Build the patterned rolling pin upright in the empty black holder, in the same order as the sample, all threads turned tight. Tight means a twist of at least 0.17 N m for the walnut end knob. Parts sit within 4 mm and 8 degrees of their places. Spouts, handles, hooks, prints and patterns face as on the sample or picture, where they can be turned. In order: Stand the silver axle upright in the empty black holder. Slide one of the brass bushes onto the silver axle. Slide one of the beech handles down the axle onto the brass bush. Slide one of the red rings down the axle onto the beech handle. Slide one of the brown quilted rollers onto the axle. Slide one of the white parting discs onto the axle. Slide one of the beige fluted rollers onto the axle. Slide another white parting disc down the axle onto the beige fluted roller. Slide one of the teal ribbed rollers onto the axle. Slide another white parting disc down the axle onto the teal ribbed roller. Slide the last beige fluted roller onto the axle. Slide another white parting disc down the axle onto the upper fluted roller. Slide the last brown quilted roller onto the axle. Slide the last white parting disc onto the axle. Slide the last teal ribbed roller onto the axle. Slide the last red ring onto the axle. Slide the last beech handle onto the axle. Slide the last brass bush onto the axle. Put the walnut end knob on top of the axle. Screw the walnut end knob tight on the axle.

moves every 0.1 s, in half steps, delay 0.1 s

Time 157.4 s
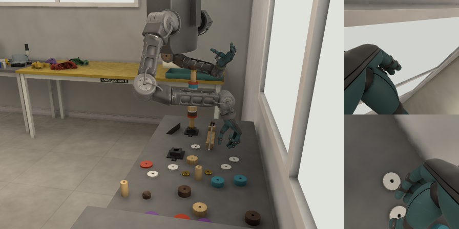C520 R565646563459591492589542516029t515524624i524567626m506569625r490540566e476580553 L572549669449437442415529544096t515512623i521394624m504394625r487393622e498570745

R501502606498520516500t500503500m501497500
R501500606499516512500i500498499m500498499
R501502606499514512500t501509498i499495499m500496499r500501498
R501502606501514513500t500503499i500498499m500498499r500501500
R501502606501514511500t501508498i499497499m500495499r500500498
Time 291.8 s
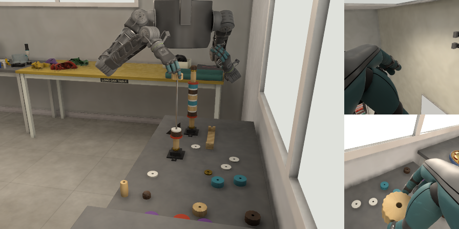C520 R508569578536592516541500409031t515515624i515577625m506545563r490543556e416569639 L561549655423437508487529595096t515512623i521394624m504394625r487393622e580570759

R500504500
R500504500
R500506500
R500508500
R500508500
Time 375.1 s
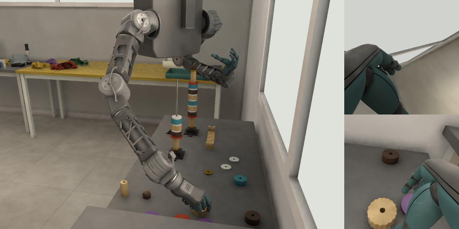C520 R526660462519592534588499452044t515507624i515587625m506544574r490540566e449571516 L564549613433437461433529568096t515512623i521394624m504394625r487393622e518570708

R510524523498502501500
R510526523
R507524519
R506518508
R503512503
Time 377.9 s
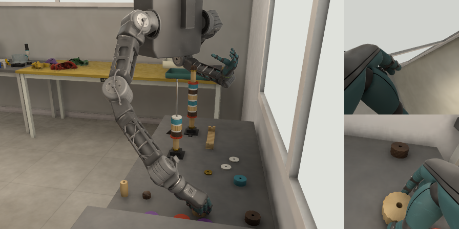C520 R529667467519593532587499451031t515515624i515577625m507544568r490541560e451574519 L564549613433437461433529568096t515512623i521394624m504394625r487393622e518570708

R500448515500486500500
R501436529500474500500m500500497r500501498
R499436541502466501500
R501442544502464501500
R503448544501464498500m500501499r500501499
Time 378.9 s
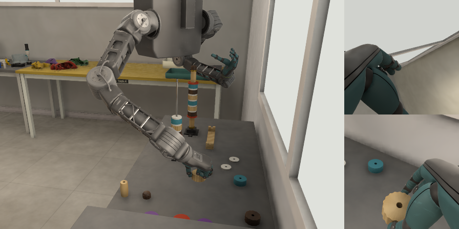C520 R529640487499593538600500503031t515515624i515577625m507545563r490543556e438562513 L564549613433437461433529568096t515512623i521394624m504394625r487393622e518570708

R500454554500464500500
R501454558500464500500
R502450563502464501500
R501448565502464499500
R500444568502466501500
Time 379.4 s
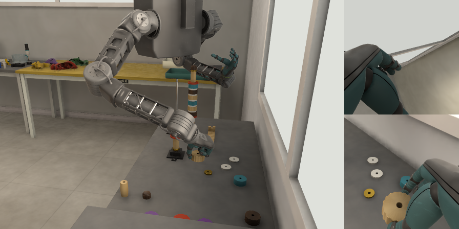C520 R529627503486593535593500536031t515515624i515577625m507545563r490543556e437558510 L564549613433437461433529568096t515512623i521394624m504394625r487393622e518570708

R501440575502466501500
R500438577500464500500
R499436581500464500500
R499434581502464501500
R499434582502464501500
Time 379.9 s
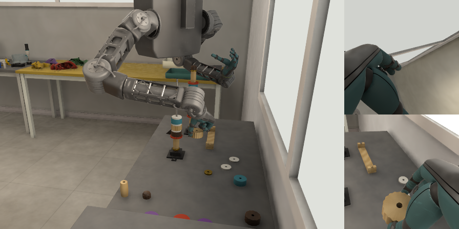C520 R528611524476593529576500565031t515515624i515577625m507545563r490543556e438556508 L564549613433437461433529568096t515512623i521394624m504394625r487393622e518570708

R499434582502464501500
R499436582502464501500e534500488
R498438578502466501500
R496440576500466500500
R495442573500464500500
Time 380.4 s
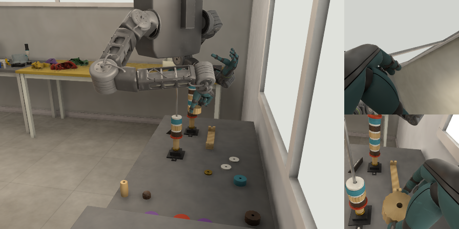C520 R528594545467592520551500586031t515515624i515577625m507545563r490543556e447557506 L564549613433437461433529568096t515512623i521394624m504394625r487393622e518570708

R495444571501464502500
R496446569501464502500
R492446568500464500500
R490448568500466500500
R487450565502466501500
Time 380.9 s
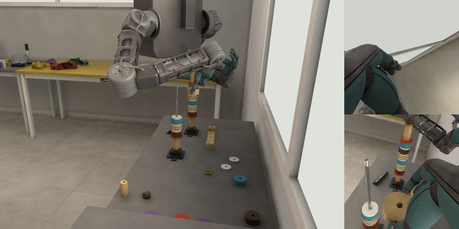C520 R526579564462592507519500598031t515515624i515577625m507545563r490543556e465559505 L564549613433437461433529568096t515512623i521394624m504394625r487393622e518570708

R482450561502464501500e572492503
R474452559500466500500e566474493
R469464546500474500500e547476494
R470480525501484502500
R479492509501494502500
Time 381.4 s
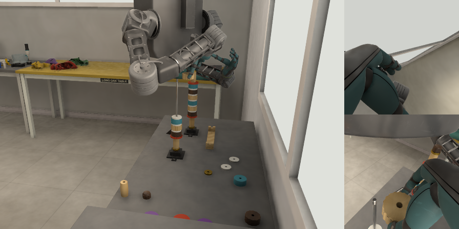C520 R520567578462592496491500600031t515515624i515577625m507545563r490543556e479556505 L564549613433437461433529568096t515512623i521394624m504394625r487393622e518570708

hold
hold
R500500500
hold
R498500499
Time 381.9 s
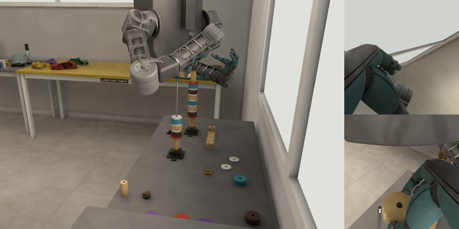C520 R518567578461592496489500599031t515515624i515577625m507545563r490543556e478556505 L564549613433437461433529568096t515512623i521394624m504394625r487393622e518570708

R494500500
R490500499
R488500499
R488500499
R489500501
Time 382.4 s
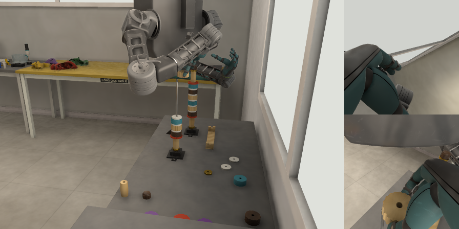C520 R515567578461592496489500599031t515515624i515577625m507545563r490543556e476556504 L564549613433437461433529568096t515512623i521394624m504394625r487393622e518570708

R489500501
R488500499
R488500499
R490500499
R490502499
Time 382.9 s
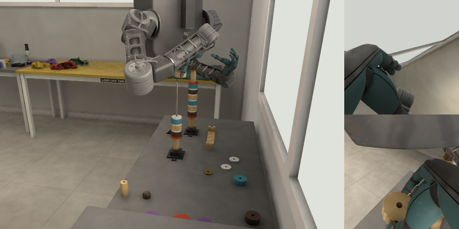C520 R512567578461592496489500599031t515515624i515577625m507545563r490543556e473556504 L564549613433437461433529568096t515512623i521394624m504394625r487393622e518570708

R488502499
R488502499
R490504499
R492506500
R496506501502500501500
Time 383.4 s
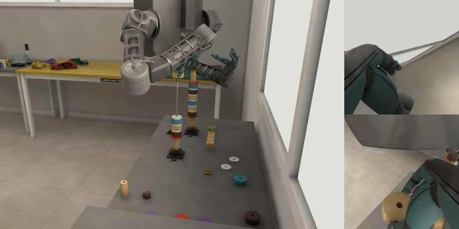C520 R509568578461592496489500599031t515515624i515577625m507545563r490543556e470556503 L564549613433437461433529568096t515512623i521394624m504394625r487393622e518570708

R498506499
R500506500
R500506500
R500504500t502512499
R500504500
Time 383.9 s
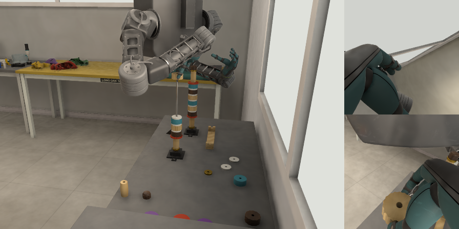C520 R509569578461592497489499599031t515515624i515577625m507545563r490543556e469557504 L564549613433437461433529568096t515512623i521394624m504394625r487393622e518570708

R500504500
R500504500
R500504500
R500504500t500513499
R500504500
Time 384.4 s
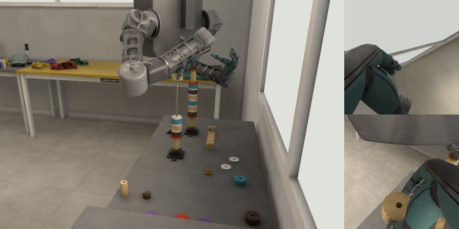C520 R509570578461592497489499599031t516514624i515577625m507545563r490543556e469557504 L564549613433437461433529568096t515512623i521394624m504394625r487393622e518570708

R500508500
hold
hold
R500502500
R500510500
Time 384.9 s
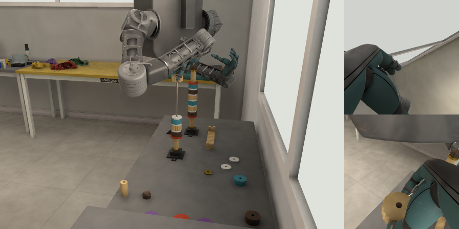C520 R509572578461592497489499599031t516514625i515577625m507545563r490543556e468557504 L564549613433437461433529568096t515512623i521394624m504394625r487393622e518570708

R500520500
R500534500
R500546500
R500562500t499513498
R502572501499500498500
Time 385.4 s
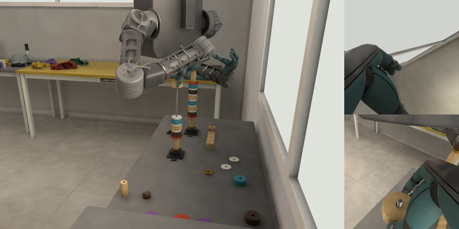C520 R509580578461592497489499599031t516514625i515577625m507545563r490543556e465560505 L564549613433437461433529568096t515512623i521394624m504394625r487393622e518570708

R500578500
R500578500
R501576498
R502574499
R502566501
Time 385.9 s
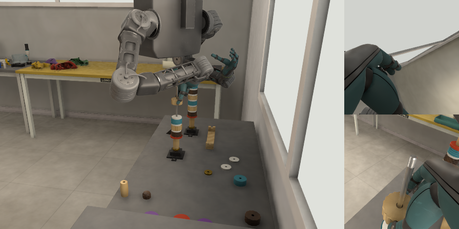C520 R509603578461592497490499599031t515515624i515577625m507545563r490543556e459566510 L564549613433437461433529568096t515512623i521394624m504394625r487393622e518570708

R500556500
R500544500
R500534500
R502522501
R500512500
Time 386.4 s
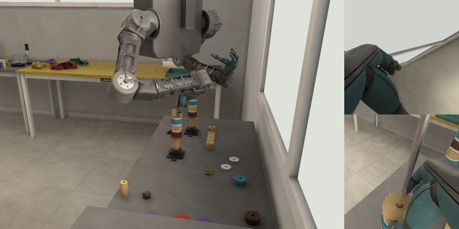C520 R509615578461592496489499599031t515515624i515577625m507545563r490543556e457568512 L564549613433437461433529568096t515512623i521394624m504394625r487393622e518570708

R500504500
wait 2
Rt500506499i500494499
Rt499500500i500499500
Rt500498500i500502500
Rt500496500i500504500
Rt500490500i500511500m500499503r500499502
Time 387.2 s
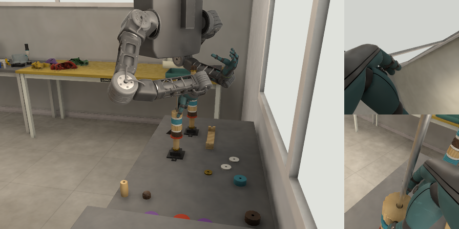C520 R509615578462592496489499599035t514512624i515580625m507545563r490543556e457568512 L564549613433437461433529568096t515512623i521394624m504394625r487393622e518570708

Rt500479500i500522500m500499506r500498506
Rt501478499i501523499r500498508
Rt501486498i500515498m500500506r500498506
Rt501494498m500500506r500499504
Rr500500503
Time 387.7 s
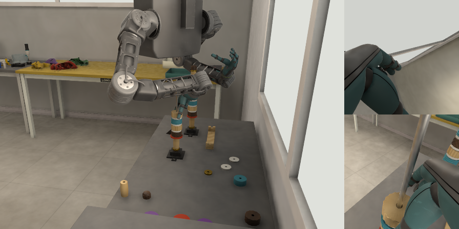C520 R509615578462592496489499599070t515489623i515605624m507544571r490540564e457568512 L564549613433437461433529568096t515512623i521394624m504394625r487393622e518570708

Rr500500502
hold
R504500499500502500500t500513502i500494502
R522496502t500518502i500488502
R545494502500506500500i500488501
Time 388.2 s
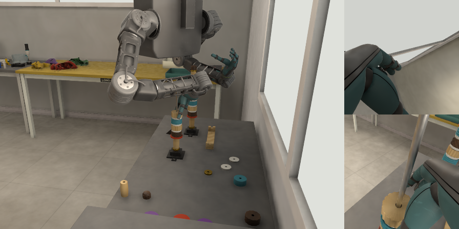C520 R511615578461592497490499600058t515498624i515599626m507544574r490540566e459569512 L564550613433437461433529568096t515512623i521394624m504394625r487393622e518570708

R569498496500516500500t500512500i500489500
R577504490500526500500t500504499i500491499
R567512483500532500500t500503500i500499500
R551518478500536500500t500511499i500492500m500500499r500500499
R539522477500536500500t500501500i500499500m500500501r500500501
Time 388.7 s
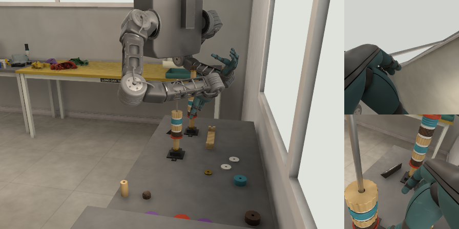C520 R528617575461592506514499599040t515510624i515587626m507544574r490540566e465571514 L564549613433437461433529568096t515512623i521394624m504394625r487393622e518570708

R534524474501534498500t500510500i501488500m500500499r500500499
R532526473501534498500t500496501i500499500m500500501r500500501
R530528473498534499500t500497500
R531532471498536499500
R532534467500536500500
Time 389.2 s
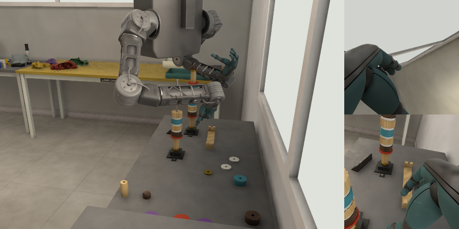C520 R537624568466592518545500589037t515511624i515582626m507544574r490540566e460571515 L564549613433437461433529568096t515512623i521394624m504394625r487393622e518570708

R535538464500534500500
R539540461500534500500
R542544457501534498500
R543546456500534500500e502506507
R542548457498536499500e506506508
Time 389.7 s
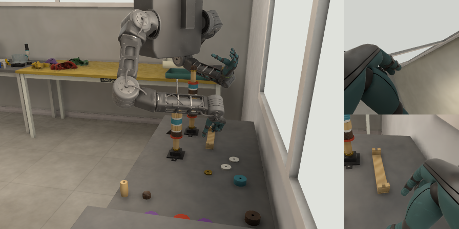C520 R548635557472592528571500570038t515510624i515583626m507544574r490540566e460574517 L564549613433437461433529568096t515512623i521394624m504394625r487393622e518570708

R544544458498536499500
R539542461500534500500
R535538462500534500500
R532536467499534498500
R529534470499536498500
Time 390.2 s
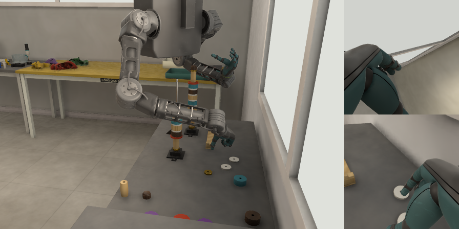C520 R559646547483592535590500544038t515510624i515583626m507544574r490540566e461576520 L564549613433437461433529568096t515512623i521394624m504394625r487393622e518570708

R526534472500536500500
R524536473500534500500
R523538475498534499500
R520542478498532499500
R514542485500524500500
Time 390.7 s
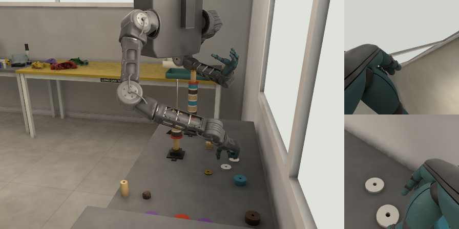C520 R566657540495592538599500513038t515510624i515583626m507544574r490540566e462580525 L564549613433437461433529568096t515512623i521394624m504394625r487393622e518570708

R510536492500514500500
R503522495498506499500
R501506498498502499500
R498500499
hold
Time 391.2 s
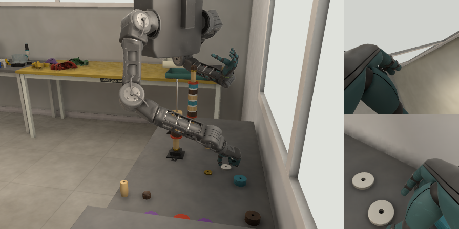C520 R567661539498592538600500506038t515510624i515583626m507544574r490540566e463582527 L564549613433437461433529568096t515512623i521394624m504394625r487393622e518570708

hold
hold
R501502502
R500504506
R499504510
R499506510
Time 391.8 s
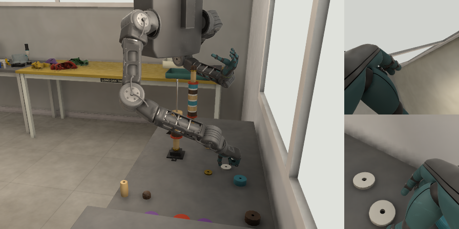C520 R567662540498592538600500506038t515510624i515583626m507544574r490540566e463582527 L564549613433437461433529568096t515512623i521394624m504394625r487393622e518570708

R499506510
R499506510
R499506510
R500506508
R500506508
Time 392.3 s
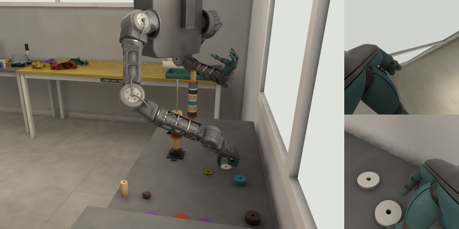C520 R567664543498592538600500506038t515510624i515583626m507544574r490540566e463583529 L564549613433437461433529568096t515512623i521394624m504394625r487393622e518570708

R500508508
R499508510
R499508510
R500508508
R500510506
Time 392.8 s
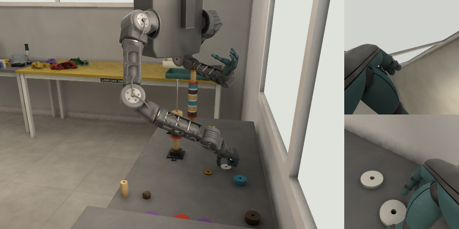C520 R567666545498592538600500506038t515510624i515583626m507544574r490540566e464584530 L564549613433437461433529568096t515512623i521394624m504394625r487393622e518570708

R498510506
R498508506
R499508504
R500506500
R500506500
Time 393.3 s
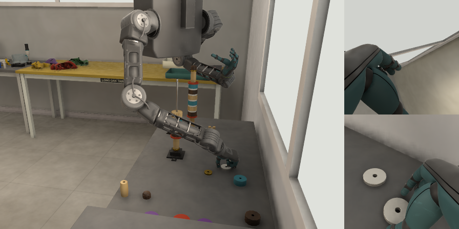C520 R566668546497592538600500506038t515510624i515583626m507544574r490540566e464584531 L564549613433437461433529568096t515512623i521394624m504394625r487393622e518570708

hold
R502504501
hold
R500500500t499501500
hold
hold
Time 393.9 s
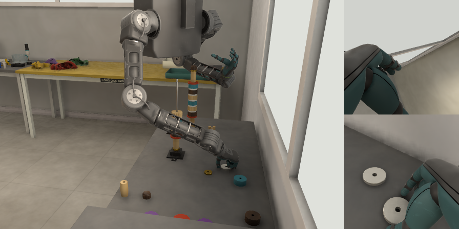C520 R567669546497592538600500506038t515510624i515583626m507544574r490540566e465584531 L564549613433437461433529568096t515512623i521394624m504394625r487393622e518570708

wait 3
Rt500506500i500495500
Rt500505500
R500502500t500505500
Rt500504500i500495500
Ri500495500
Rt499504500i500495500
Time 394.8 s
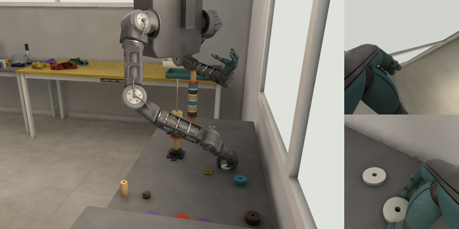C520 R567669546498592538600500506029t516515624i515576626m507544574r490540566e465584531 L564549613433437461433529568096t515512623i521394624m504394625r487393622e518570708

Rt499504500i500494500
Rt499500500i500499500
R498504501t500505500i501495499m500500499r500500499
Ri501494499m500500497r500500497
Rt500507499
R499502502i500494499m500500497r500500497
Rm500500497r500500497
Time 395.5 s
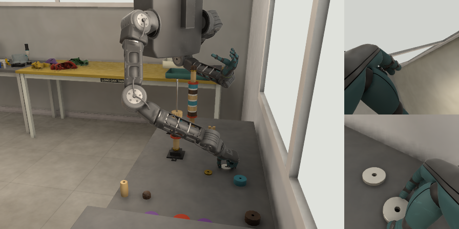C520 R567669546497592538600500506027t516516624i516574626m507544572r490540564e465584531 L564549613433437461433529568096t515512623i521394624m504394625r487393622e518570708

R499502502m500500497r500500497
Rm500500497
Rm500500497r500501498
hold
R499504502
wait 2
R498482501500498500500
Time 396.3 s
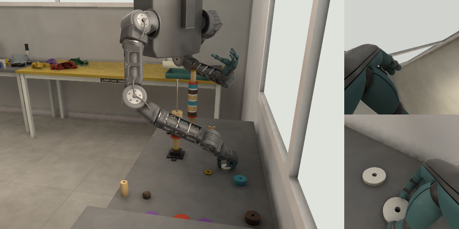C520 R567669546498592538600500506027t516516624i515574625m507544566r490541559e465584531 L564549613433437461433529568096t515512623i521394624m504394625r487393622e518570708

R495458505500494500500
R492432508500484500500 L498500499
R484420512500474500500
R481422518500468500500
R478432519502464501500
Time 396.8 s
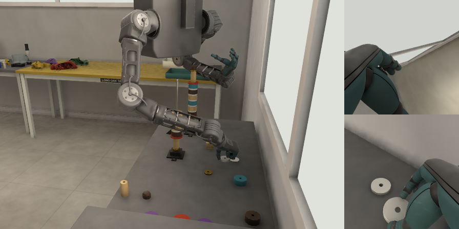C520 R564654548492592537598500520027t515516624i515574625m507544566r490541559e460580525 L564549613433437461433529568096t515512623i521394624m504394625r487393622e518569708

R480436522502464501500
R480438522500466500500
R475440522500466500500
R473438522502464501500
R472434526502464501500
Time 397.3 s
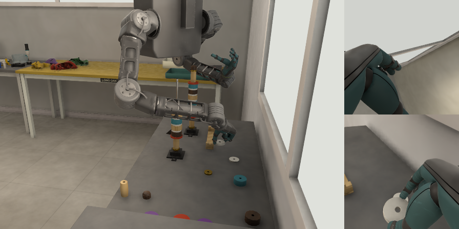C520 R557637554481593533586500551027t515516624i515574625m507544566r490541559e460575519 L564550613433437461433529568096t515512623i521394624m504394625r487393622e518569708

R472430528502466501500
R468426529500466500500
R466420528500466500500
R465416530499466502500e512474476
R463414530501464502500e516474477
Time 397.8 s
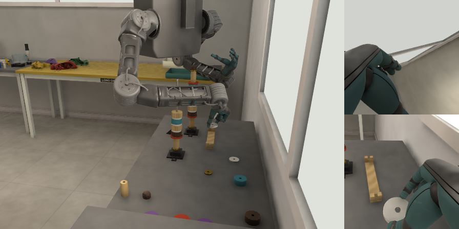C520 R548617562472593525566500576027t515516624i515574625m507544566r490541559e462569513 L564550613433437461433529568096t515512623i521394624m504394625r487393622e518569708

R463416530501464502500e520478480
R463418531502466501500
R463422531502466501500
R463424530499466502500
R466428528499466502500
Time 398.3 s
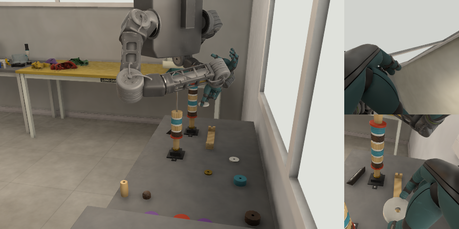C520 R538595569465592515538500593027t515516624i515574625m507544566r490541559e467564509 L564550613433437461433529568096t515512623i521394624m504394625r487393622e518569708

R464430528500464500500
R462432527502464501500
R458434526501466502500
R450438524499468502500
R445442520500470500500e523472485
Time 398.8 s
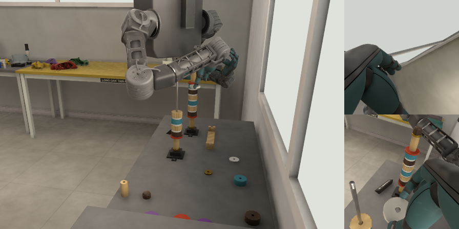C520 R527576576461592502506500600027t515516624i515574625m507544566r490541559e476560507 L564550613433437461433529568096t515512623i521394624m504394625r487393622e518569708

R451460512500478500500e508462477
R464482505499488502500e494474482
R481494501
R494498500
R500500500
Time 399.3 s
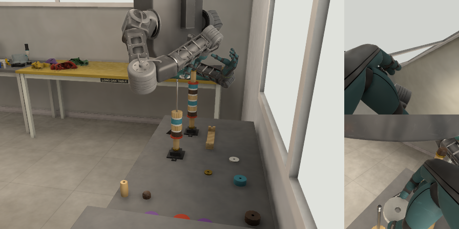C520 R518569579461592497492500600027t515516624i515574625m507544566r490541559e477555504 L564550613433437461433529568096t515512623i521394624m504394625r487393622e518569708

hold
hold
R496500501
R490500499
R488500499
R488500499
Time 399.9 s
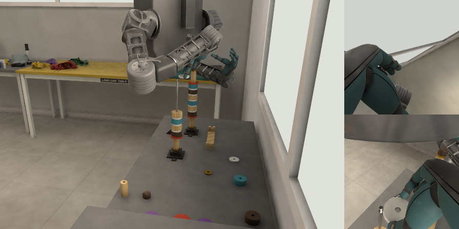C520 R516569579461592497492500600027t515516624i515574625m507544566r490541559e475555504 L564550613433437461433529568096t515512623i521394624m504394625r487393622e518569708

R490500499
R487500501
R487500501
R488500499
R490500499
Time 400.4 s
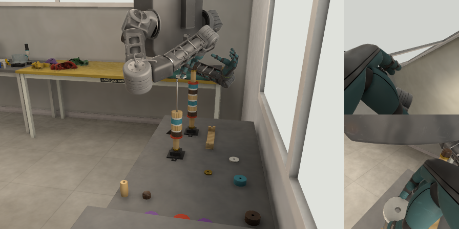C520 R513569579461592497493500600027t515516624i515574625m507544566r490541559e472555503 L564550613433437461433529568096t515512623i521394624m504394625r487393622e518569708

R490500499501500498500
R488502499
R488502499
R492502500
R494502500
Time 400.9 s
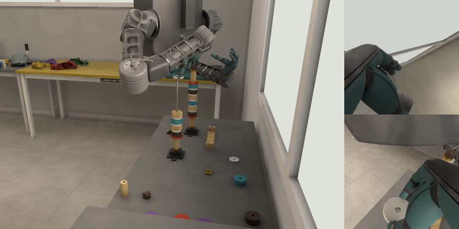C520 R510569578462592497492500600027t515516624i515574625m507544566r490541559e469555503 L564550613433437461433529568096t515512623i521394624m504394625r487393622e518569708

R496504501
R498506499
R500506500
R500504500498502499500
R500504500
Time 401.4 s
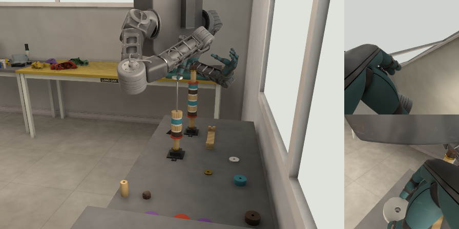C520 R509570579462592497493500600027t515516624i515574625m507544566r490541559e468555503 L564550613433437461433529568096t515512623i521394624m504394625r487393622e518569708

R500504500500500500500
hold
R500502500
R500504500
R500506500
